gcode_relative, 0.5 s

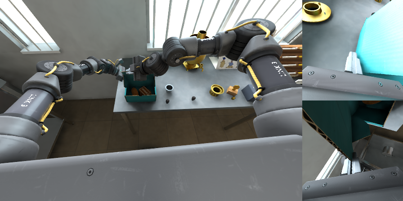R 560 80 1043, 47 69 -56, -78 3 -62, 2. L 694 89 859, 3 -78 -63, -100 -4 0, 0. Base. Camera 119 -6 1429, 53 -5 -85, -9 -100 0

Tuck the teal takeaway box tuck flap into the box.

T1 G91 G1 X-14.0 Y1.0 Z-15.6 A-1.2 B-19.9 C0.1 S0.3
T2 G91 G1 X0.0 Y0.0 Z0.0 A0.0 B0.0 C0.0 S0.3
